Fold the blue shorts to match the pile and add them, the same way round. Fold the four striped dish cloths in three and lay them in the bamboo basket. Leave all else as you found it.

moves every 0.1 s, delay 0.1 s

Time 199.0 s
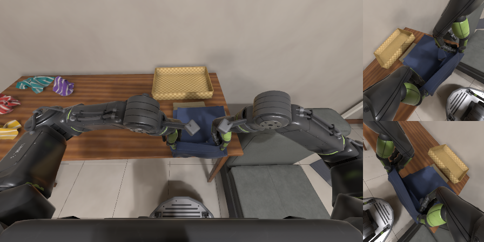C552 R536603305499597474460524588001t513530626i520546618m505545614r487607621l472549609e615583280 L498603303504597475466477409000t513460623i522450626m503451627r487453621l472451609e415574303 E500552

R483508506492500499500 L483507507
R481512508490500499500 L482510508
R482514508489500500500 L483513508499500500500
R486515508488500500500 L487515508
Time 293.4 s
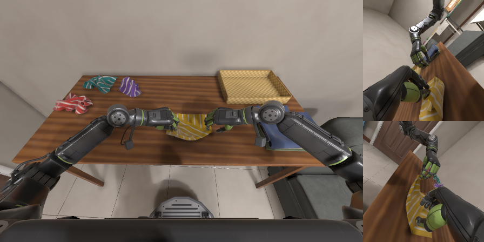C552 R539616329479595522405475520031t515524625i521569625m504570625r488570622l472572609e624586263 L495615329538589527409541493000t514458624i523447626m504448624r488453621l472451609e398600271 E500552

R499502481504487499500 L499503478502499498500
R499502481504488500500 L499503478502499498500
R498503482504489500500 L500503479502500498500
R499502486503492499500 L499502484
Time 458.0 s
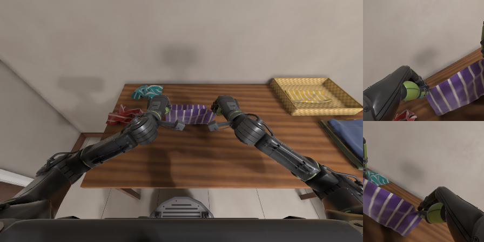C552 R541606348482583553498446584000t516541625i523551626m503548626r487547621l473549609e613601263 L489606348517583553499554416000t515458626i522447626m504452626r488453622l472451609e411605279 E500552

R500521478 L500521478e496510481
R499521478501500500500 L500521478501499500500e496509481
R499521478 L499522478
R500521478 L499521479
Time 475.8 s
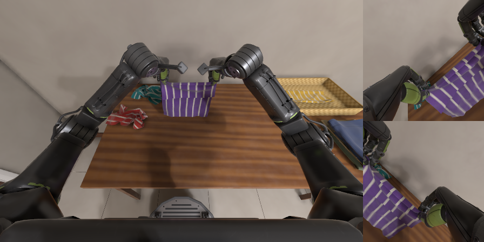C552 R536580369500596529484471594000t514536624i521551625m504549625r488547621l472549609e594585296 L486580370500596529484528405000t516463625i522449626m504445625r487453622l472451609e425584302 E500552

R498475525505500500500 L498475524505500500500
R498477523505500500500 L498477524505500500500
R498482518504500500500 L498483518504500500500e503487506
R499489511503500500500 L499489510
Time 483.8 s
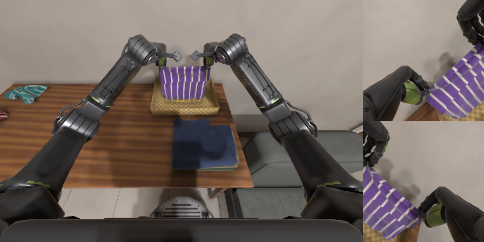C552 R533578393500591542484459590000t514536624i521551625m504549625r488547621l472549609e585580303 L482579393500591542485541410000t516462625i522449626m504445625r487453622l472451609e427579305 E500552

R500519514503500500500 L500520514503500500500
R500519515503500500500 L500518515503500500500
R500516516504500500500 L500516516503500500500
R500514518504500500500 L499514518504500500500
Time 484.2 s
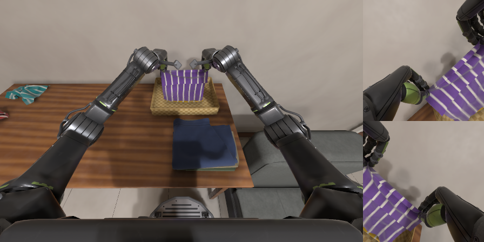C552 R532586400500589545484455588000t514536624i521551625m504549625r488547621l472549609e582584302 L482587400500589545485545412000t516462625i522449626m504445625r487453622l472451609e429583304 E500552

R500513519503500500500 L499512519504500500500
R500514518503500500500 L500514519504500500500
R500515517504500500500 L500515518504500500500
R500517516504500500500 L500517515503500499500
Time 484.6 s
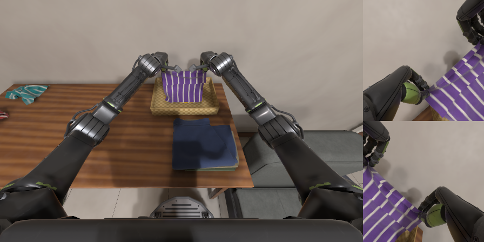C552 R532593409500587549483452586000t514536624i521551625m504549625r488547621l472549609e578585303 L482594409499587550485549414000t516462625i522449626m504445625r487453622l472451609e433584304 E500552

R500518515504500500500 L499517515504500500500
R500518515504500500500 L499518515504500500500
R500518515503500500500 L500518515503499500500
R500517515503500500500 L500518515502499500500
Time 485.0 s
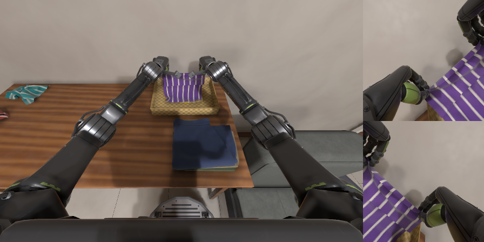C552 R532601417500584553483447583000t514536624i521551625m504549625r488547621l472549609e574586303 L482602416500584554485553417000t516462625i522449626m504445625r487453622l472451609e438585305 E500552

R500517515 L500517515502500500500
R500517514 L499516514
R500515512501500500500 L499515513
R500511508 L499512509501500500500
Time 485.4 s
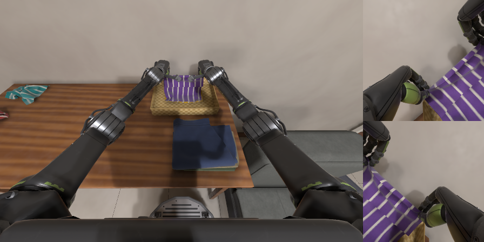C552 R532609424500584555483446582000t514536624i521551625m504549625r488547621l472549609e566584305 L482610423500584555485554417000t516462625i522449626m504445625r487453622l472451609e445583306 E500552

R500507504 L500506504
R500501501 L500502501
R500498499
hold
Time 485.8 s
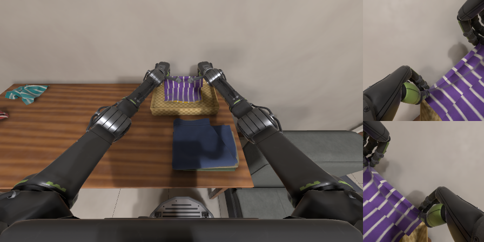C552 R532612426500583556483445582000t514536624i521551625m504549625r488547621l472549609e562581307 L482613426500583555485555418000t516462625i522449626m504445625r487453622l472451609e451580307 E500552

hold
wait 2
L499498497
R501499497
L499498497
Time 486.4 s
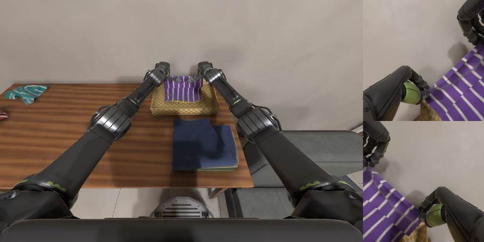C552 R532612426500583556483445582000t514536624i521551625m504549625r488547621l472549609e562581307 L482613426500583556485555418000t516462625i522449626m504445625r487453622l472451609e451580307 E500552

hold
hold
hold
R500501498 L500502497
R500505497 L500506497
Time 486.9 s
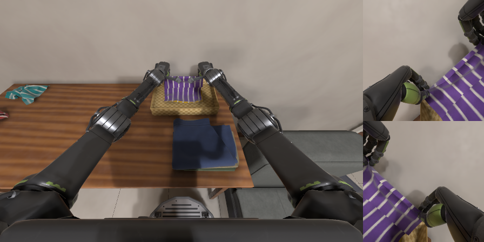C552 R533612426500583556483445582000t514536624i521551625m504549625r488547621l472549609e562582307 L482613426500583556485555418000t516462625i522449626m504445625r487453622l472451609e450581307 E500552

R500509496501501500500 L500510496
R499512494 L499512494501499500500
R499510490 L499510491
R500507487499500500500 L499506487500500500500
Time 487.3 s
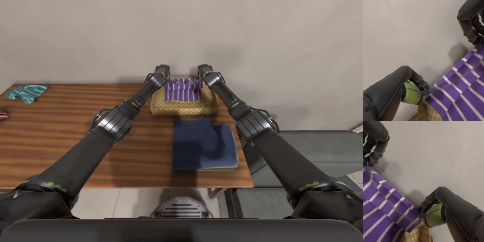C552 R532616425500583556484445582000t514536624i521551625m504549625r488547621l472549609e561584306 L482618425500583556485555418000t516462625i522449626m504445625r487453622l472451609e451583306 E500552

R501504483 L500503482499500500500e482513493
R500502479499500500500 L500503479498500500500e481514492
R500504478499500500500e517514490 L500503479498500500500
R500505481498500500500e514510492 L500504481498500500500
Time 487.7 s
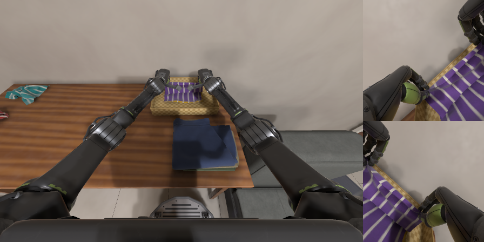C552 R532619419500583555484446582000t514536624i521551625m504549625r488547621l472549609e567592301 L482620418499584555486554417000t516462625i522449626m504445625r487453622l472451609e444590303 E500552

R500506483e510510492 L500506483
R500508483498499500500e508510491 L499508484498500500500
R500508483498499500500 L500507485498500500500
R500509484498500500500 L500508486498500500500
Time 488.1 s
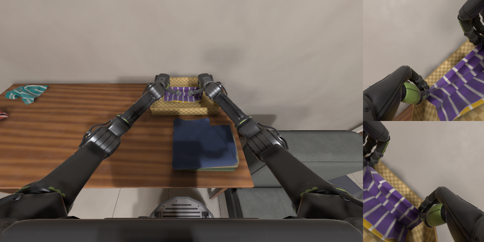C552 R532622411500585553484448584000t514536624i521551625m504549625r488547621l472549609e573597297 L482623411499585553486552416000t516462625i522449626m504445625r487453622l472451609e439595299 E500552

R500510485498500500500 L500510486498500500500
R500511486498500500500 L500509486498501500500
R500512486498500500500 L500511486498500500500
R500512487498500500500 L500511487498500500500
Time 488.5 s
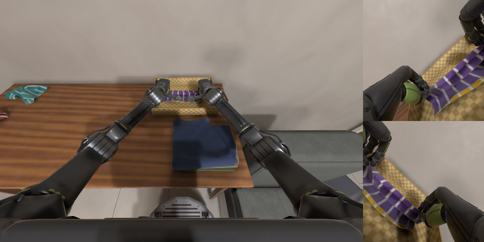C552 R532627405500586551484450585000t514536624i521551625m504549625r488547621l472549609e575601293 L482628405499586550485550414000t516462625i522449626m504445625r487453622l472451609e436599296 E500552

R500512488498500500500 L500512488498500500500
R500511488498500500500 L500511489498500500500
R500508491 L500508491
R500504494 L500504494
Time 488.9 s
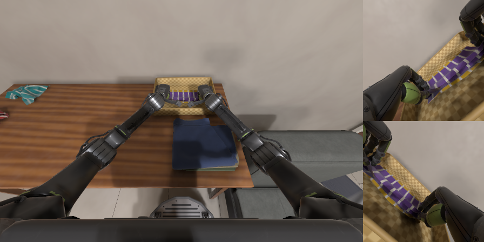C552 R532633400500588548484453587000t514536624i521551625m504549625r488547621l472549609e577605290 L482633400499588548486547413000t516462625i522449626m504445625r487453622l472451609e435603293 E500552

R500501497
L499500498
R500499499
L500499499
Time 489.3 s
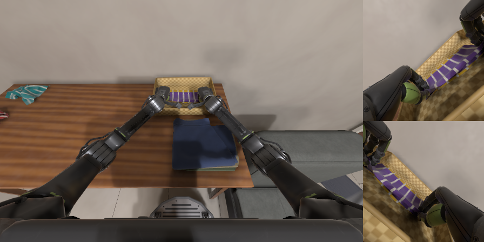C552 R532635399500588548484453587000t514536624i521551625m504549625r488547621l472549609e577606289 L482635399499588547486547413000t516462625i522449626m504445625r487453622l472451609e434604292 E500552

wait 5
L500499500
hold
hold
hold
Rt502516495i500492497m500497498r499501501l500501500 Lt501483494i498508497m501505498r500498500l500499500
R500499498t501508498i500500499m500504500r499507501l499505500 L500499498t500492497i498500499m500500499r500492500l498493501
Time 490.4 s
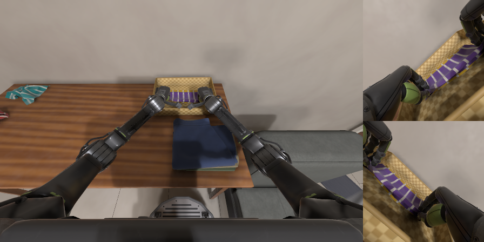C552 R532635399500588548484453587000t514536624i521551625m504549625r488547621l472549609e577606289 L482635399499588547486547413000t516462625i522449626m504445625r487453622l472451609e435603292 E500552

Rt501498500i500508500m500511500r500514500l500513500 Lt499503499i499492500m500494500r500490500l500487500
Rt500494500i500511500m500512500r500511500l500512500 Lt499508500i500487501m500493500r500488500l500488500
Rt500492501i500510500m500509500r500509500 Lt499509500i500490499m500493500r500491500l501491499
Rt500495500i500505500l501505500 Lt500505500i500495499m500497500r500494500
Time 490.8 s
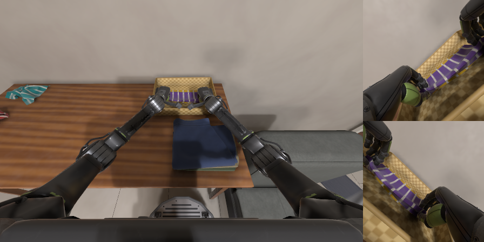C552 R532635399500588548484453587012t515533624i521560625m504561625r487560622l472561609e577606289 L482635399499588547486547413013t515466624i521439626m504439625r487441622l472438610e435604292 E500552

R500499499t500499500m500501500 L500499499i500500499r500497500
hold
Rl500501500
L500499498
R500499498
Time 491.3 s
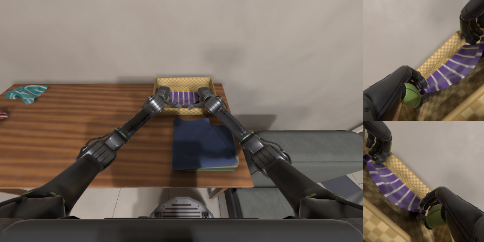C552 R532635399500588548484453587017t515531624i521563625m504563625r487563622l473565609e577606289 L482635399499588547486547413017t515469624i521437625m504437625r487437622l472435609e435604292 E500552

L499499498
R500499498
hold
R500498498 L500497498
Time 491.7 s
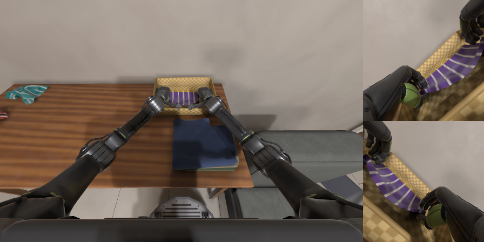C552 R532635398500588548484453587017t515531624i521563625m504563625r487563622l473565609e577606288 L482635399499588547486547413017t515469624i521437625m504437625r487437622l472435609e434604291 E500552

R500494496 L500494496
R500490494 L500490494
R500486492 L500486492
R500483490 L500483490
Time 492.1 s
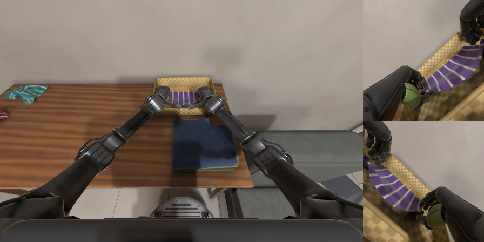C552 R532632397500588548484453587017t515531624i521563625m504563625r487563622l473565609e578606288 L482632397499588547486547413017t515469624i521437625m504437625r487437622l472435609e433604291 E500552

R500481489 L500481490
R500483490 L500483491
R500486492 L500486492e493496502
R500490495 L500490494
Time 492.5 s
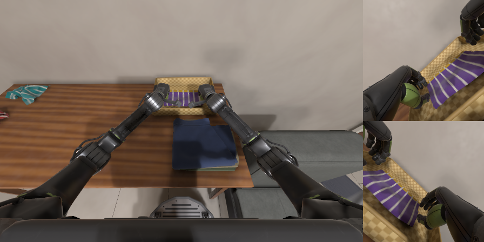C552 R533625393500588548484453587017t515531624i521563625m504563625r487563622l473565609e581606287 L482626393499588548486547413017t515469624i521437625m504437625r487437622l472435609e430604290 E500552

hold
hold
hold
hold
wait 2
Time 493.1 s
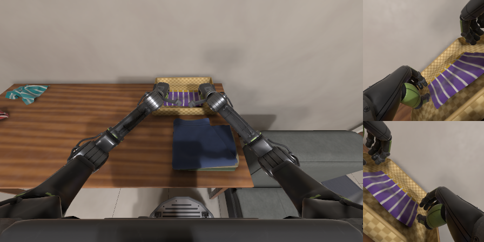C552 R533624392500588548484453587017t515531624i521563625m504563625r487563622l473565609e582606287 L482624393499588547486547413017t515469624i521437625m504437625r487437622l472435609e428603291 E500552

R499498500
hold
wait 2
R502493497499500500500e505494503 L500493497499501500500
R503486494498499500500 L499485494498501501500
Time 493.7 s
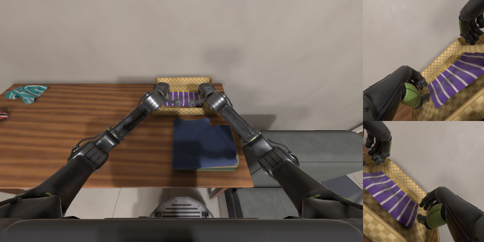C552 R532623392500588548484453587017t515531624i521563625m504563625r487563622l473565609e582605287 L482624393499588547486547413017t515469624i521437625m504437625r487437622l472435609e428603291 E500552

R507475490496498500500 L496474489497502501500
R511469487494498499500 L493468485495503501500
R514466485494497499500 L489465483494503501500
R515468483493496499500 L487468481493504501500
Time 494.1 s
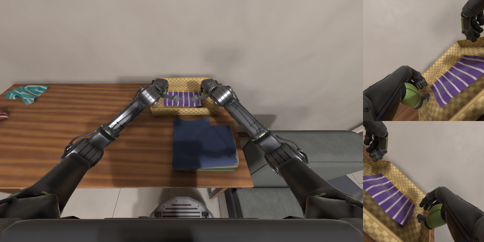C552 R535615388499590543482458589017t515531624i521563625m504563625r487563622l473565609e588601288 L481615388500590543482543411017t515469624i521437625m504437625r487437622l472435609e424599292 E500552

R518471482492495498500 L481470480492505502500
R520473482492494498500 L475473481491506502500
R523476481492494498500 L469476481491505502500
R523480482492495498500 L468480482492505501500
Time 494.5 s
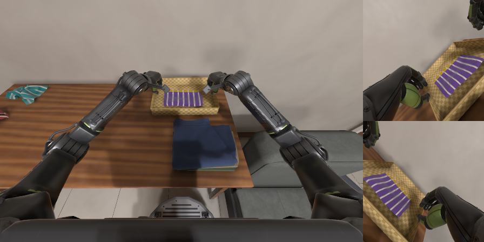C552 R543603381499594533474468591017t515531624i521563625m504563625r487563622l473565609e597593289 L473603380500594533475532408017t515469624i521437625m504437625r487437622l472435609e414592292 E500552

R518486486494497499500 L474486486494504501500
R511492490496498500500 L482492491496502501500
R505496495 L491496495
hold
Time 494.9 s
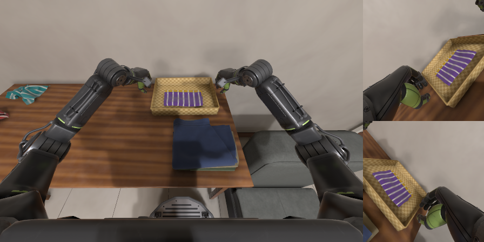C552 R551597375499597525469476592017t515531624i521563625m504563625r487563622l473565609e604588288 L462597374500597524470523408017t515469624i521437625m504437625r487437622l472435609e406587290 E500552

hold
hold
R500498499
R501498499
hold
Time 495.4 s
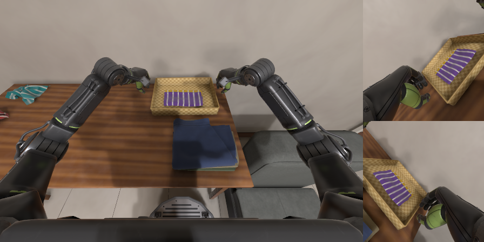C552 R551597374499597524469477592017t515531624i521563625m504563625r487563622l473565609e604588287 L461597374500597524470523407017t515469624i521437625m504437625r487437622l472435609e405587290 E500552

hold
hold
hold
B500504500
R500499499 B500510500
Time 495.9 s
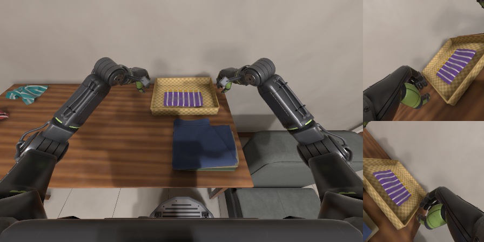C552 R551597374499597524469477592017t515531624i521563625m504563625r487563622l473565609e604588287 L461597374500597524470523407017t515469624i521437625m504437625r487437622l472435609e405587290 E500552

B500515500
R496498499500500499500 B500520500
B499526501
B499531501
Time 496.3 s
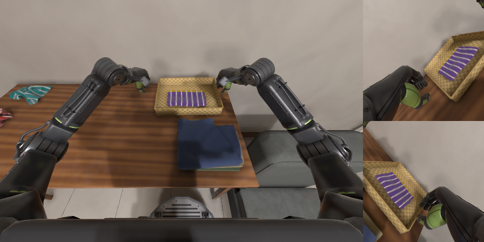C552 R551597374499597524469477592017t515531624i521563625m504563625r487563622l473565609e605588288 L461597374499597524470523407017t515469624i521437625m504437625r487437622l472435609e406587290 E500552

B500535500
B500539500
B499543501
B499547501
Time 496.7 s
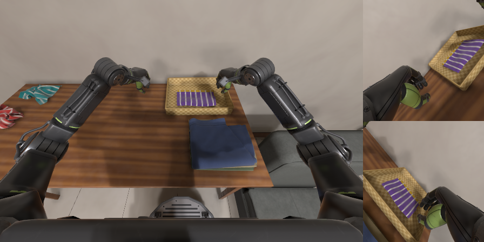C552 R551597374499597524469477592017t515531624i521563625m504563625r487563622l473565609e606588288 L461597374499597524470523407017t515469624i521437625m504437625r487437622l472435609e407587290 E500552

B499551501
B499555501
B499558501
B499561500
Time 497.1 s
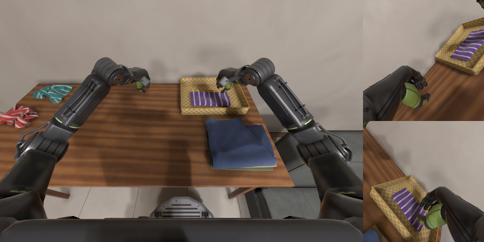C552 R551597374499597524469477592017t515531624i521563625m504563625r487563622l473565609e607588288 L461596374499597524470523407017t515469624i521437625m504437625r487437622l472435609e408587290 E500552

B499563500
R500499499 B499565501
B499568501
B500569501
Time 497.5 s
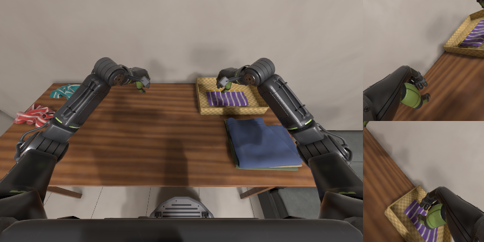C552 R551597374499597524469477592017t515531624i521563625m504563625r487563622l473565609e608588288 L461597374499597524470523407017t515469624i521437625m504437625r487437622l472435609e408587290 E500552

B500570501
B499571501
B499572501
B499572501
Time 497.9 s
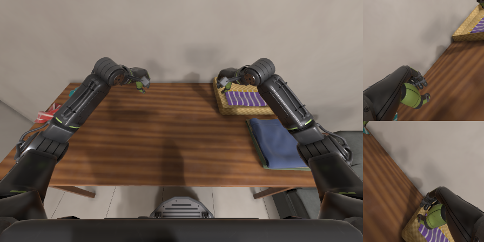C552 R551597374499597524469477592017t515531624i521563625m504563625r487563622l473565609e608588287 L461597374500597524470523407017t515469624i521437625m504437625r487437622l472435609e409587290 E500552

B499571501
B499570501
B499569501
B499567501
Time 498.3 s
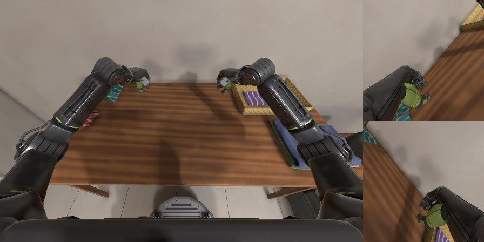C552 R551597374500597524469477592017t515531624i521563625m504563625r487563622l473565609e608588288 L461597374500597524470523407017t515469624i521437625m504437625r487437622l472435609e409587290 E500552

B499565501
B499563501
B499561500
B499558500
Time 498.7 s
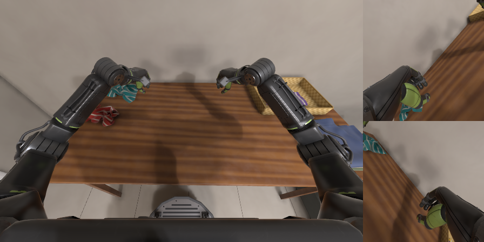C552 R551597374500597524469477592017t515531624i521563625m504563625r487563622l473565609e608588288 L461597374500597524470523407017t515469624i521437625m504437625r487437622l472435609e409587290 E500552

B499554501
B499551501
B499547501
B500543500
